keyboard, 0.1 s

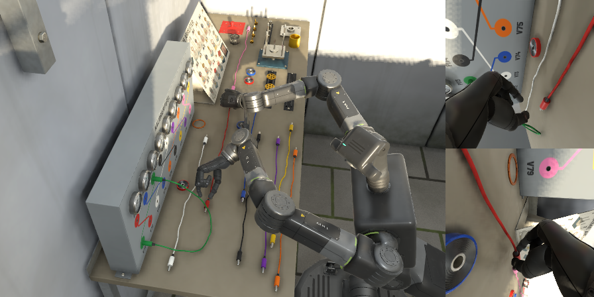R 33 1149 1420, 10 64 76, -98 -5 17, 3, tips 14 34 124, 16 59 125, 7 44 64, -10 42 58, -22 41 52. L -60 1122 900, -15 64 -75, 99 4 -16, 9, tips 15 -30 124, 15 -64 126, 6 -43 74, -10 -40 66, -21 -39 59. Base. Camera 1182, 0 71 71, 100 0 0

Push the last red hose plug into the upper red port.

R> x3 L> f3 w1 x1
